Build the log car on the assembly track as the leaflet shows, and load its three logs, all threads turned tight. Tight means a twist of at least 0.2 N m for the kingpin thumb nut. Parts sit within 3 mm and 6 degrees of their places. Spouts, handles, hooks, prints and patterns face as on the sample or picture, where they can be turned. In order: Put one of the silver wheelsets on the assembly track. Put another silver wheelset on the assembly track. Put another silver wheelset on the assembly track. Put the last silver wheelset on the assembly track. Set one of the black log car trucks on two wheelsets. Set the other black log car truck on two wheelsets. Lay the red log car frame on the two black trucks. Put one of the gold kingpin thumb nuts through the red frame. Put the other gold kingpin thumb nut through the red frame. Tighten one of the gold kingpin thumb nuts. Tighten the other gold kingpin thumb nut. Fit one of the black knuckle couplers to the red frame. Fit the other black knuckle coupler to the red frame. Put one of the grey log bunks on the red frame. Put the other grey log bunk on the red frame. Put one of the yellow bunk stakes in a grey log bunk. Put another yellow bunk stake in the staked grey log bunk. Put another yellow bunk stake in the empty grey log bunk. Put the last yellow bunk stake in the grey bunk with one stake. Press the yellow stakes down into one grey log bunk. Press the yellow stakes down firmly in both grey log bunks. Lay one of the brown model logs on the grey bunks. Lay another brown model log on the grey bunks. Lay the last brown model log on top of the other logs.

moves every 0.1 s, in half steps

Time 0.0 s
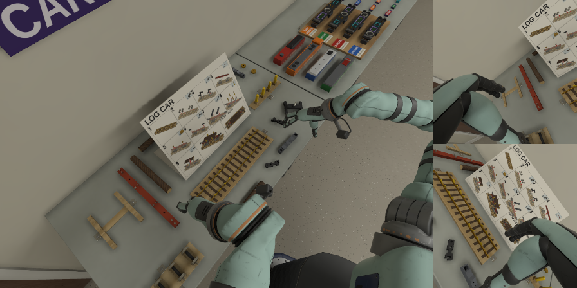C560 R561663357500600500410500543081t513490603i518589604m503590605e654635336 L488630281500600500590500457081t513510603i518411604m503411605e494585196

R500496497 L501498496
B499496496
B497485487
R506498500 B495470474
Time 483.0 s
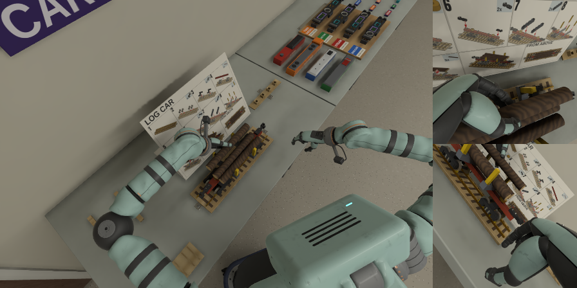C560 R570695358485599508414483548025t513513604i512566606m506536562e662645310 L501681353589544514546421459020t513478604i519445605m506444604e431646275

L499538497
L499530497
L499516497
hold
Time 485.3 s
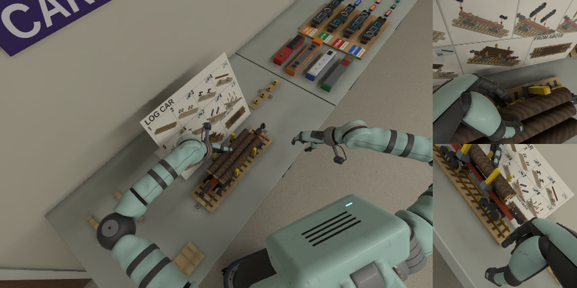C560 R570695358485599508414483548025t513513604i512566606m506536562e662645310 L501688353589544513546421459032t513483604i520438606m506439605e430650276

L484480512
L478466515
L482452512
L489440504
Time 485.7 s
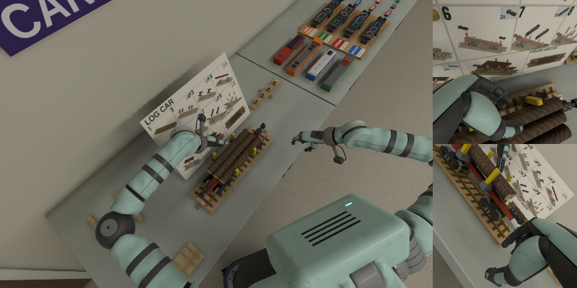C560 R570695358485599508414483548025t513513604i512566606m506536562e662645310 L497680356589544513545421459032t513483604i520438606m506439605e431647276

L498428495m499499501
L503434484503504508500t500505500i500495500m499494501
L508454473506514520500t500509500i500491500m499491500
L511472459510524531500m500492500
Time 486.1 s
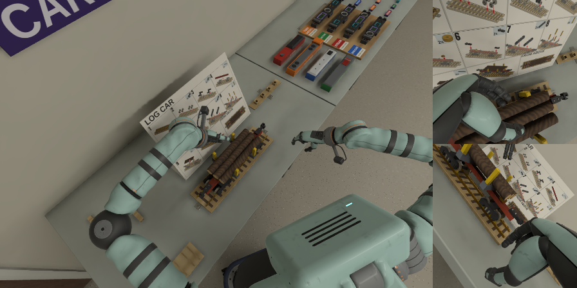C560 R570695358485599508414483548025t513513604i512566606m506536562e662645310 L498669352584553509550428453043t513489605i520432606m505432605e432639275

L515482446515530540500
L519486436517534547500
L521488433516534548500
L521488433516534548500
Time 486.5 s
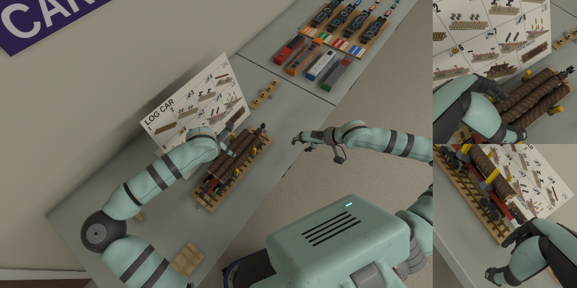C560 R570695358485599508414483548025t513513604i512566606m506536562e662645310 L502667338562579499557455431050t513492604i520430606m505430605e432631273

L521488433517536547500
L522490431515536546500
L522490431514534548500
L522490431516534548500
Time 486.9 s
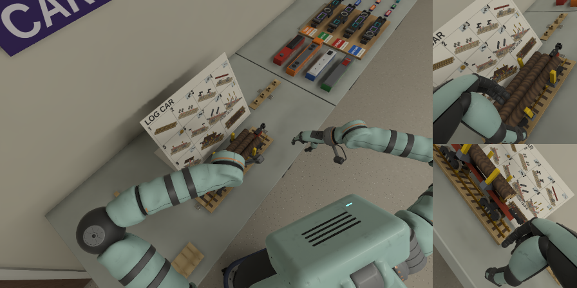C560 R570695358485599508414483548025t513513604i512566606m506536562e662645310 L506666324528596498547484413050t513492604i520430606m505430605e436621271

L522492429517534547500
L519494436513530541500
L515494450510524533500
L510494467506516522500
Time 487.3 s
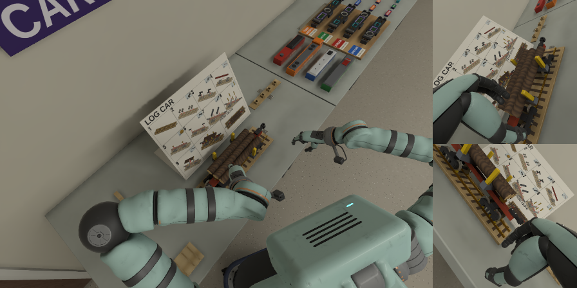C560 R571695358485599508414483548025t513513604i512566606m506536562e662645310 L509665312500600505529505405050t513492604i520430606m505430605e442612271

L502498486
hold
hold
hold
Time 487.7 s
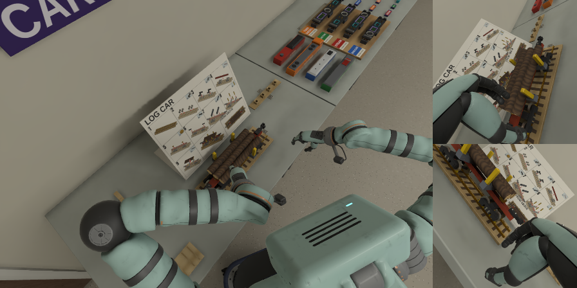C560 R570695358485599508414483548025t513513604i512566606m506536562e662645310 L509666311498600505528505404050t513492604i520430606m505430605e444610272

L484498493500508500500t500505500i500495500m500495500
L466498487500518500500
L446500485498528499500
L427502483496536498500
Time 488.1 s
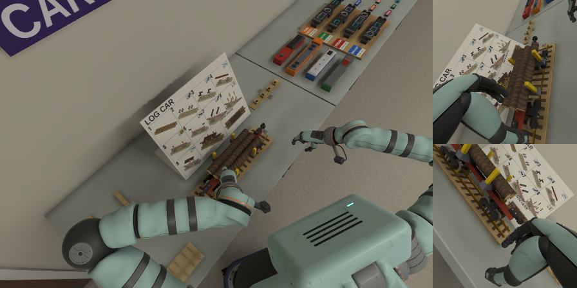C560 R571695358485599508414483548025t513513604i512566606m506536562e662645310 L500666309499600504512504401059t513496605i520425606m505425605e433617265

L413502479496542500500
L409502478497544501500
L409502478497546501500
L411502478497546503500
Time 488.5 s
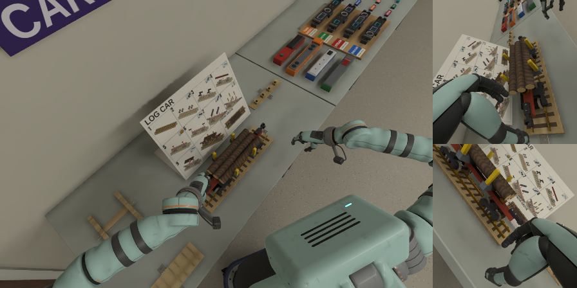C560 R570694358485599508414483547025t513513604i512566606m506536562e662645310 L480667304500600501478502402059t513497605i520425606m505425605e418630237

L418502482497542501500
L428502484497538501500
L445500487497530501500
L463498490499520502500
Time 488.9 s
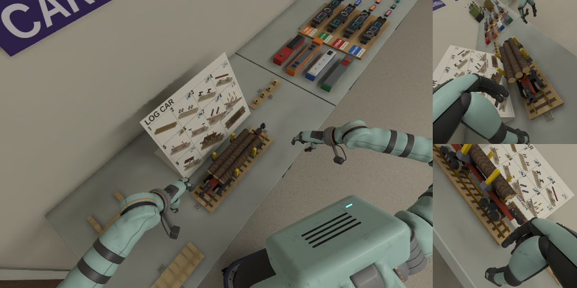C560 R570695358485599508414483548025t513513604i512566606m506536562e662645310 L466668301501600500454500411059t513497605i520425606m505425605e418631219

L483498495
hold
L501498498
L501498498500502500500
hold
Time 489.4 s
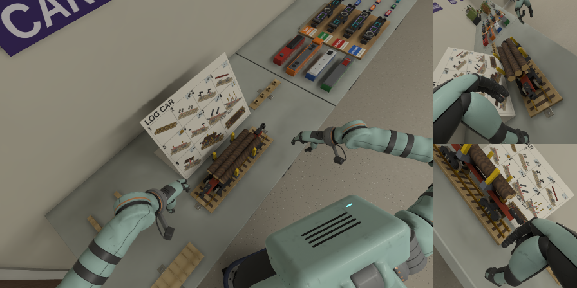C560 R570695358485599508414483548025t513513604i512566606m506536562e662645310 L464668301500600500452500412059t513497605i520425606m505425605e418631217

hold
hold
hold
hold
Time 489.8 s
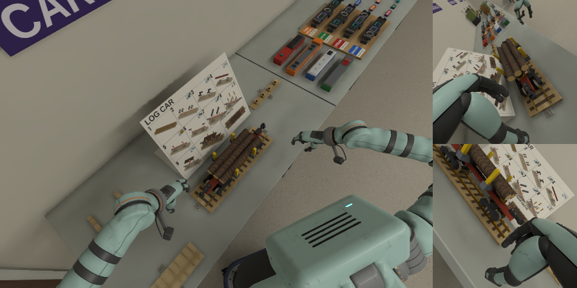C560 R570695358485599508414483548025t513513604i512566606m506536562e662645310 L464668301500600500452500412059t513497605i520425606m505425605e418631217

hold
hold
hold
hold
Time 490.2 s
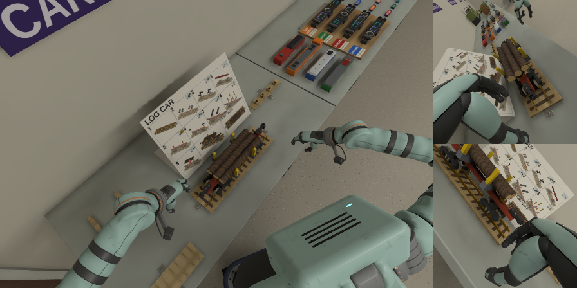C560 R570695358485599508414483548025t513513604i512566606m506536562e662645310 L464668301500600500452500412059t513497605i520425606m505425605e418631217

done
